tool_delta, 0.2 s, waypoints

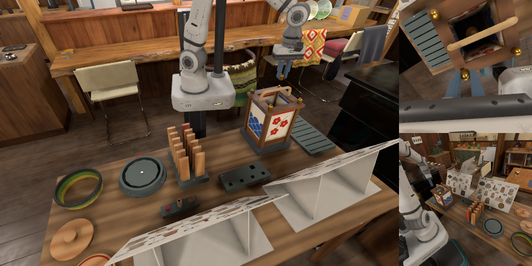R 343 381 788, 0 100 0, -100 0 -1, 17. Base. Camera 693, -1 67 74, 100 2 0

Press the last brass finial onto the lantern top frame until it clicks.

R494487519501500500483 B500500500
